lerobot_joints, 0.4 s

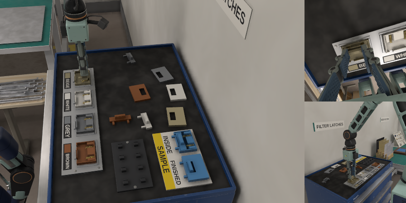R joints -28 17 -18 123 8 40 6, 411 83 59, 1 0 -100, -3 -100 0, 31. Torso joints 434. Camera 454 -837 716, 15 73 -67, 98 -18 2
{"j1.pos": -27.8, "j2.pos": 17.2, "j3.pos": -17.6, "j4.pos": 123.3, "j5.pos": 8.2, "j6.pos": 40.0, "j7.pos": 6.4, "grip.pos": 23, "t1.pos": 433.8}

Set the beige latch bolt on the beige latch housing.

{"j1.pos": -28.1, "j2.pos": 14.7, "j3.pos": -17.2, "j4.pos": 127.4, "j5.pos": 7.4, "j6.pos": 38.7, "j7.pos": 5.4, "grip.pos": 21, "t1.pos": 433.8}
